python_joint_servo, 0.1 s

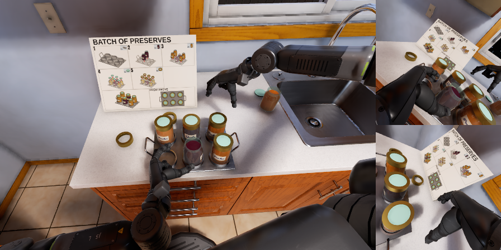R joints 110 67 -123 100 98 -37 -4, 494 -320 125, 1 1 -100, 84 54 1, 96, tips 15 -9 124, 23 102 125, 6 102 125, -10 41 65, -21 39 59. L joints 35 21 -92 125 -37 -80 154, 332 -96 87, 44 -83 -34, -88 -47 0, 86, tips 15 4 124, 24 -97 125, 7 -97 125, -10 -40 66, -22 -39 59. Torso joints 388. Base. Head -20 50. Camera 64 -29 566, 61 -22 -76, -34 -94 0
right.servo_j([1.919, 1.168, -2.142, 1.744, 1.710, -0.651, -0.070])
right.gripper.move(0.096)
right.move_thumb(0.015, -0.009, 0.124)
right.move_index(0.023, 0.102, 0.125)
right.move_middle(0.006, 0.102, 0.125)
right.move_ring(-0.010, 0.041, 0.065)
right.move_little(-0.021, 0.039, 0.059)
left.servo_j([0.612, 0.360, -1.608, 2.174, -0.640, -1.397, 2.686])
left.gripper.move(0.086)
left.move_thumb(0.015, 0.004, 0.124)
left.move_index(0.024, -0.097, 0.125)
left.move_middle(0.007, -0.097, 0.125)
left.move_ring(-0.010, -0.040, 0.066)
left.move_little(-0.022, -0.039, 0.059)
torso.move(0.388)
base.move(0.000, 0.000, 0.000)
head.move(-0.351, 0.868)

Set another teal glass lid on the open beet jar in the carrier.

right.servo_j([1.912, 1.142, -2.164, 1.663, 1.617, -0.633, 0.110])
right.move_thumb(0.015, -0.009, 0.125)
right.move_index(0.023, 0.102, 0.126)
right.move_middle(0.006, 0.103, 0.125)
left.servo_j([0.465, 0.257, -1.562, 2.025, -0.863, -1.357, 2.771])
left.move_index(0.024, -0.098, 0.126)
left.move_ring(-0.010, -0.041, 0.066)
left.move_little(-0.022, -0.039, 0.060)
